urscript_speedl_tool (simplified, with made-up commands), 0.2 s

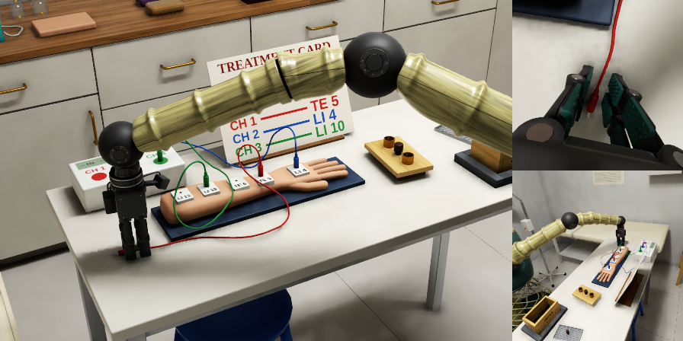R -270 867 1194, 0 100 0, 29 0 -96, 25. Camera 885, -2 51 86, 100 3 0

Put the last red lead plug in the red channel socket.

speedl(in_tool([0.000, 0.000, 0.000, 0.00, 0.00, 0.00]), a=5)
rq_move(221)
